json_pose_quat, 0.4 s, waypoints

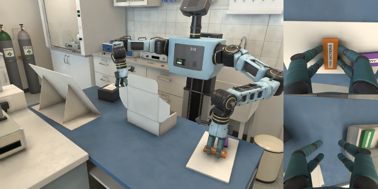R 448 -196 999, 0 21 -98, 0 98 21, 34, tips 19 -26 131, 19 25 131, -19 25 131, -19 -25 131. L 492 368 903, 0 0 -100, -98 -19 0, 31, tips 19 23 131, 19 -24 131, -19 -24 131, -19 24 131. Base. Camera 1176 582 1407, -69 -62 -38, -67 74 1
{"right": {"position": [0.448, -0.196, 0.999], "rotation": [0.002, -0.001, -0.995, -0.104], "gripper": 0.034, "thumb": [0.019, -0.026, 0.131], "index": [0.019, 0.025, 0.131], "middle": [-0.019, 0.025, 0.131], "ring": [-0.019, -0.025, 0.131]}, "left": {"position": [0.492, 0.368, 0.903], "rotation": [0.000, -0.772, 0.635, 0.002], "gripper": 0.031, "thumb": [0.019, 0.023, 0.131], "index": [0.019, -0.024, 0.131], "middle": [-0.019, -0.024, 0.131], "ring": [-0.019, 0.024, 0.131]}, "base": [0.000, 0.000, 0.000]}

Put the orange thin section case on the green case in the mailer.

{"right": {"position": [0.448, -0.197, 0.998], "rotation": [0.000, 0.000, -0.995, -0.096], "middle": [-0.019, 0.026, 0.131], "ring": [-0.019, -0.026, 0.131]}, "left": {"position": [0.492, 0.368, 0.909], "rotation": [0.000, -0.775, 0.632, 0.002], "gripper": 0.014, "thumb": [0.019, 0.014, 0.128], "index": [0.019, -0.009, 0.126], "middle": [-0.019, -0.010, 0.126], "ring": [-0.019, 0.008, 0.126]}}
